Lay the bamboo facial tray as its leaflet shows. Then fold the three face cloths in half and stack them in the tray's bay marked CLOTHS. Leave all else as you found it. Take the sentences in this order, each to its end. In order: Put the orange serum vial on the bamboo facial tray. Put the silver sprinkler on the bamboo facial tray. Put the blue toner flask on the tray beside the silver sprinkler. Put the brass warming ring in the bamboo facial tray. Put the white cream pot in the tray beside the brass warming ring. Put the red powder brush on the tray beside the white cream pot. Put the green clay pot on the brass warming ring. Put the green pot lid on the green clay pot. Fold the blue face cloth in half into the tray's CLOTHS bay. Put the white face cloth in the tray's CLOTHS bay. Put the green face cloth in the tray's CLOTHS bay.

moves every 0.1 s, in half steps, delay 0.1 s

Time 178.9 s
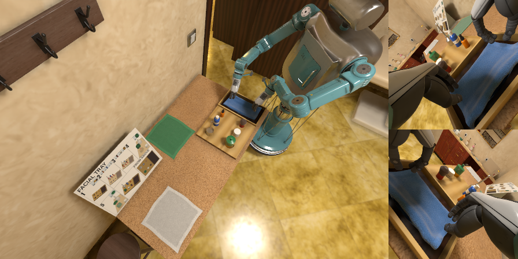C562 R576786473499600501463500407020t515530624i521565625m504565626e630738550 L614786448500600500572500569020t515471624i521436625m504436625e640712399

R512510523t500497500i500502500m500502500 L519510518t500502500i500498500m500498500
R509512516t500494500i500505500m500505500 L513514515t500506500i500494500m500494500
R504516511 L507516507
R501518504 L504518503m500497500
R500516500 L502516500
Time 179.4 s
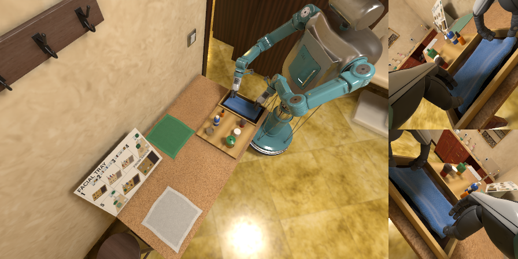C562 R578789478499600501463500407032t515523624i521570625m504571626e632739554 L618790452500600500572500569033t515477624i521429625m504429625e641716402

R500512500 L500512500
R500510500 L500508500
L500506500
hold
hold
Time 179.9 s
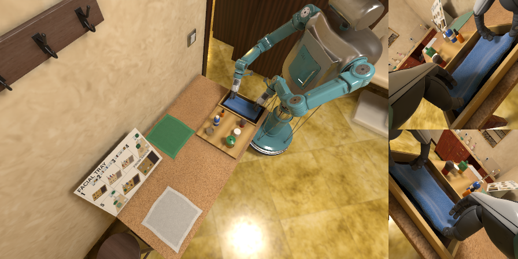C562 R578792478499600501463500407034t515522624i521571625m504571626e633739553 L618792452500600500572500569034t515478624i521429625m504429625e642717402

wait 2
R500504500498502498500 L500502500
R500508500 L500506500
R500510500 L500510500
R500510500 L500512500
R500510500 L500512500
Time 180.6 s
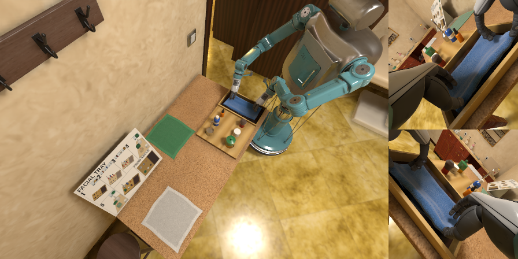C562 R578794478501600500462500407034t515522624i521571625m504571626e633740553 L618794452500600500572500569034t515478624i521429625m504429625e642718403

R500512500 L500510500
R502512500 L500510500e497498504
R502512500 L500512502
R500508500 L500510500
R498506500 L500506500
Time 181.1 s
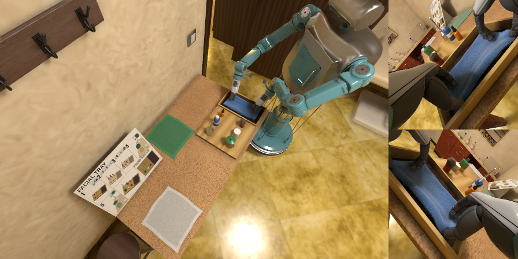C562 R578797478501600500462500407034t515522624i521571625m504571626e634740552 L618797452500600500572500569034t515477624i521429625m504429625e642718404

L500504500
Lt501501500
R500500500
hold
Rt500501500i500499500m500498500 Lt501500501i500501500m500501500
Rt500503500i500498500 Lt501493499i500505499m500502499
Rt501515497i499490498m500495498 Lt502480495i500513497m500507498
Rt503527492i499483495m500491497 Lt504469489i500521494m500511497
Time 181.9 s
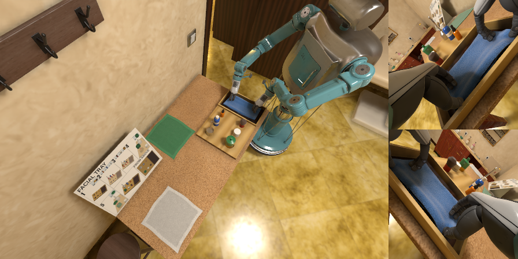C562 R578797478500600500462500407031t515524624i521570625m504570626e634740552 L618797452500600500572500569028t515474624i521431625m504430625e642718404

Rt503527491i499482495m500490497 Lt503476491i500516495
Rt502516495i500490497 Lt501492497i500507498m500505499
Rt501512496i500491498m500494499 Lt499506503i500499501m500500501
Rt501510496 Lt498511505i500496502m500498502
Rt501516493i500487495m500493498 Lt499505503i500499501m500500501
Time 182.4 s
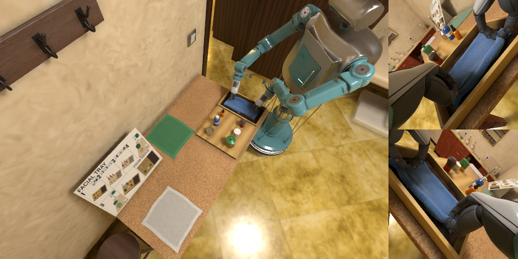C562 R578797478500600500462500407003t517542621i521558623m504560623e634740552 L618797452500600500572500569000t516455619i521443623m504439623e642718404

Rt501516493i499487495 Lt500501501i500501500m500502500
Rt502525488i499481492m501490497 Lt501492498i499506499m500504499
Rt503526487i499480491m501490496 Li499506498m500504499
Rt503527486i499479491m501490496 Lt501493498
Rt503528485i498478490m500489495 Lt500495499i500504499m500503500
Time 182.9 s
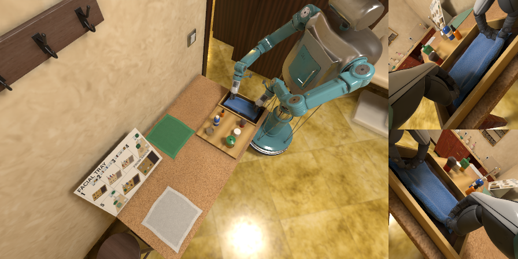C562 R578797478500600500462500407001t518542621i523558624m504558624e634740552 L618797452500600500572500569000t516455620i520446623m504442623e642718404

hold
Ri492479491m500488495 Lt501495498i500505499
Rt502529484i495477489 Lt501494498i500506498m500503499
Lt501493498i500507498
Rt503531484i495477489m502488495
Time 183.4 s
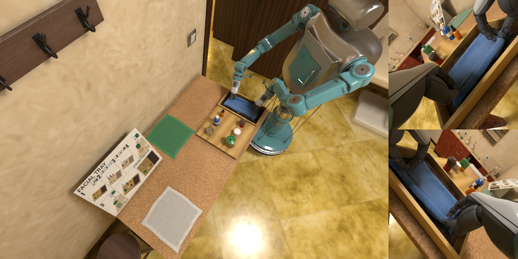C562 R578797478500600500462500407001t517542622i523557625m503557624e634740552 L618797452500600500572500569000t516455621i521445624m504444623e642718404

Lt501493497m501503499
Lt501492497i499508497
Rt503531482i496475488m500487493
Rm500486493
Rt503532482 Lm500503500
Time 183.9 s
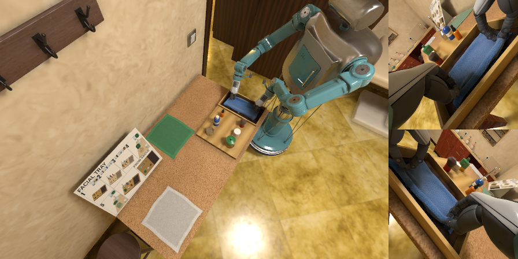C562 R578797478500600500462500407000t517542622i522558625m504557625e634740552 L618797452500600500572500569000t516454621i521446624m505446623e642718404

hold
Lt501492497i499508497
Ri498474487 Li499509497m500502499
Lm500502499
R500498500 L500500498500502500500t502491497
R498494498500500502500 L500496498m500502499
R498490498 L498490498t502491496
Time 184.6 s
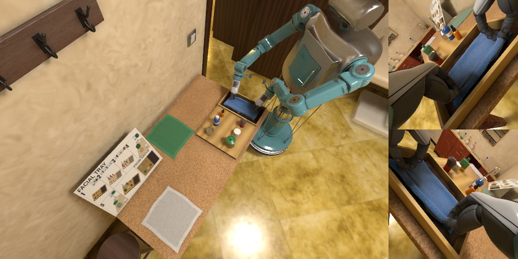C562 R578797478500600500462500407000t517542622i521558625m506557625e634740552 L618797452500600500573500569000t515454622i520446624m505447624e642718404

R498488498 L497486495t502491496i500510496m500503499
R496482497 L495482493
R497478495 L495480493
R495476493 L495476493t503491496
R494472491 L494472491
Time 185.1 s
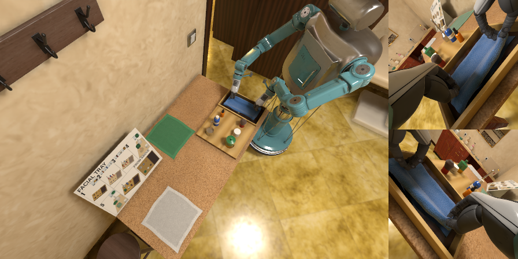C562 R577792477500600500462500407000t517542622i521558625m506557625e632739552 L617793450500600500573500569000t514453621i521447624m504448623e641716401

R492470488 L490472488
R491472486 L491472486
R491474484 L489472483t503488495i499511495m500503498e493476482
R489474483 L489474483t500508503i500498501m500497502e493474482
R492480488 L492482488t500504503i500502501m500502502
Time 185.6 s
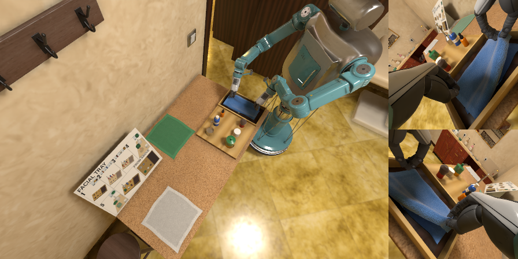C562 R575786474500600500462500407000t517542622i521558625m506557625e630738550 L615786447500600500573500569000t515453621i521447624m504448623e640711397

R497492495 Lm500501502
Lt501501501m500499500
Lt502485494i498511495m500505497
L500500500t502490497i499508497m500504498
Lt501497499i500503499m500502500
hold
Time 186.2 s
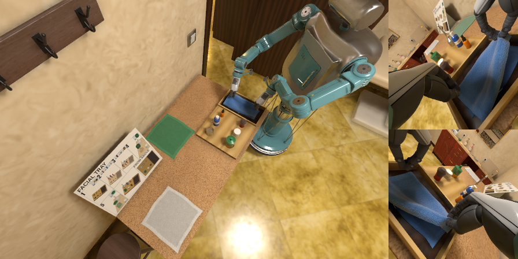C562 R574783472500600500462500407000t517542622i521558625m506557625e628737549 L614783445500600500573500569000t514457624i522448626m504449625e640709396

hold
Li499503499
hold
Lt501498499
hold
L500502500i500502499
L500506500i500502499
L500510502
L500514502
L500518502
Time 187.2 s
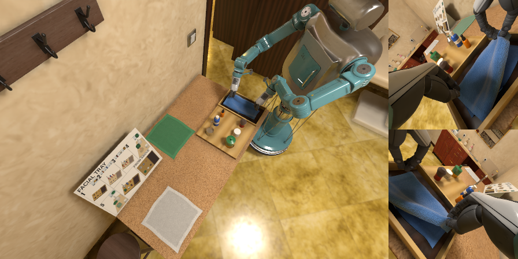C562 R574783472500600500462500407000t517542622i521558625m506557625e628737549 L613785445500600500573500569000t515457624i521448625m504449625e640710396

L498522502
L498526502
L498528502
L498530502
L500528502
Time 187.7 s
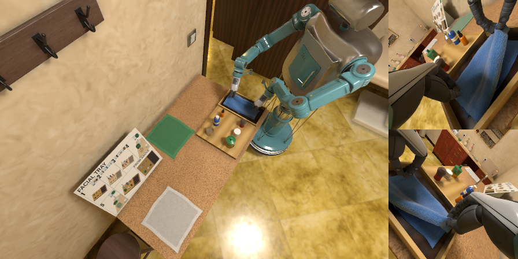C562 R574783472500600500462500407000t517542622i521558625m506557625e628737549 L613792446500600500573500569000t515457624i521448625m504449625e642714398

L500522502
L498518502500498500500e500504510
L498514502
L498510502
hold
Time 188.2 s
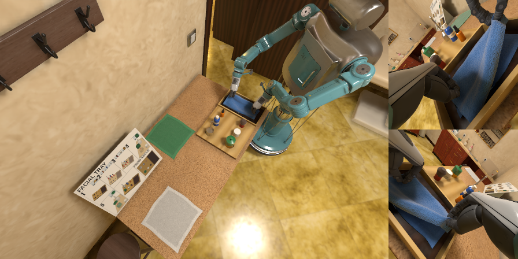C562 R574783472500600500462500407000t517542622i521558625m506557625e628737549 L613796446500600500572500569000t515457624i521448625m504449625e642716400

L500502500
Lt503482493i499512495m500506497
Lt505469484i498521489m501510494
Lt506464479i497525486m501512493
hold
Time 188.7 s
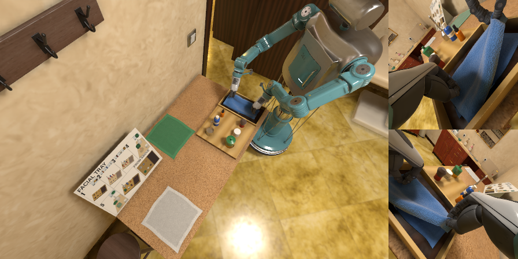C562 R574783472500600500462500407000t517542622i521558625m506557625e628737549 L612797446500600500572500569000t514453622i522449625m505451624e642716400

Lt506468481
L500502500
hold
L502502500
L502502500
L500504500
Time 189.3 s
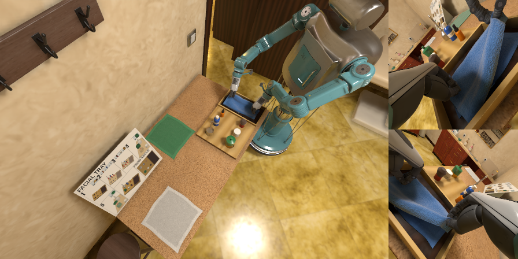C562 R574783472500600500462500407000t517542622i521558625m506557625e628737549 L613798446500600500572500569000t514451622i522449625m504451624e642717400

L498504498
L497502495
L495502493
L494502491
L492500490
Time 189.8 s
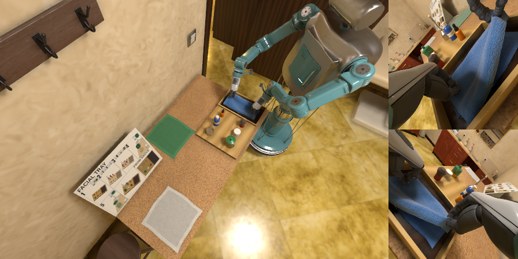C562 R574783472500600500462500407000t517542622i521558625m506557625e628737549 L612798445500600500572500569000t514451622i522450625m504451624e642716400

L492500488
L492502488
L492502488
L490502488
L490502488
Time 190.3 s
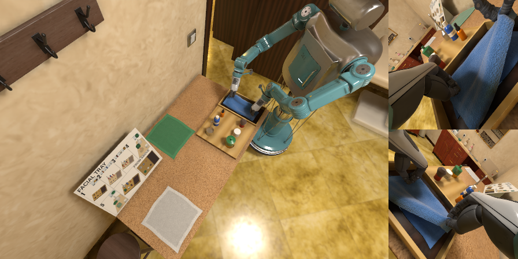C562 R574783472500600500462500407000t517542622i521558625m506557625e628737549 L610798443500600500572500569000t514451622i522450625m504451624e643716398

L492502488
L494502489
L494502491
hold
L498500498
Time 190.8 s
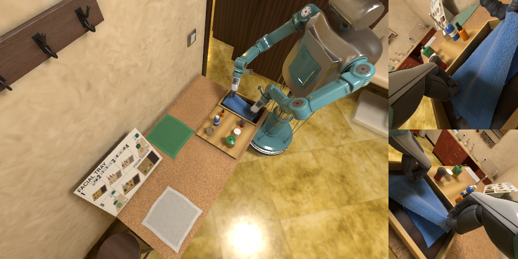C562 R574783472500600500462500407000t517542622i521558625m506557625e628737549 L608798440500600500572500569000t514451622i522450625m504451624e643715396

hold
hold
L500498500
L500494500
L500488500
L500484500t506470482
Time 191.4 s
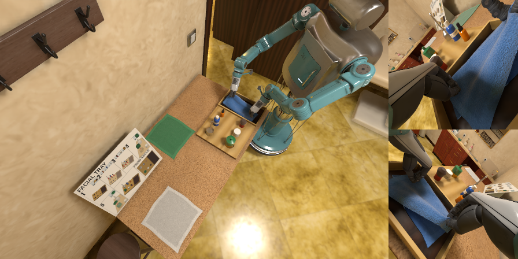C562 R574783472500600500462500407000t517542622i521558625m506557625e628737549 L608797440500600500572500569000t514451622i522450625m504451624e643714395

L500480500t505479488i497517491m501507495
L502476502t503495498i499506498m500501499
L503474507t501512502i499493500m500492501
L508476512t501509502i499497500m499496501
L513480517t501513502i499493500m500491501
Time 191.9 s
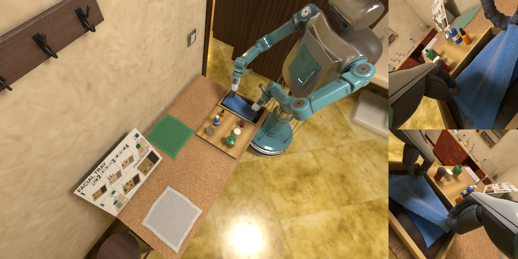C562 R574783472500600500462500407000t517542622i521558625m506557625e628737549 L608791440500600500572500569000t514456623i522446625m504447625e642712394

L516484522t501506501i499497500m500497500
L516486524t500508500i499492500m500492500
L514488521t500502500i500498500m500498500e493496513
L513490517t500507500i500493500m500493500e494496511
L509492514t500503500i500498500m500498500e496498507
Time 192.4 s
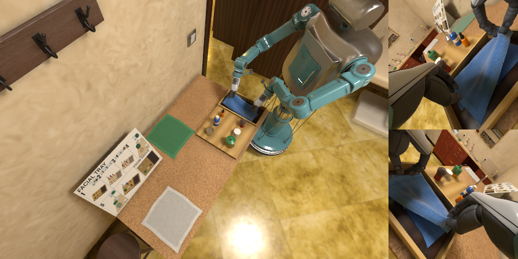C562 R574783472500600500462500407000t517542622i521558625m506557625e628737549 L612787446500600500572500569012t515467624i521439625m504439625e641712397

L506496511t500508500i500492500m500492500
L505496507t500506500
L504498503
hold
hold
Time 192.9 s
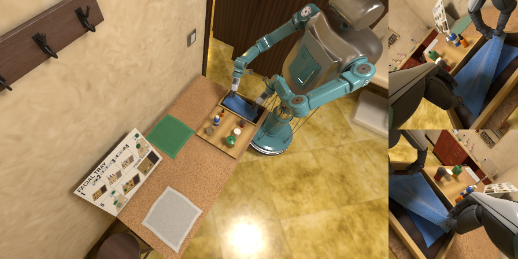C562 R574783472500600500462500407000t517542622i521558625m506557625e628737549 L614786448500600500572500569029t515475624i521431625m504431625e640712398

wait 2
L500500500502504500500
L500500502502506500500
L500502502500510500500
L501502504500514500500
L501502504500516500500
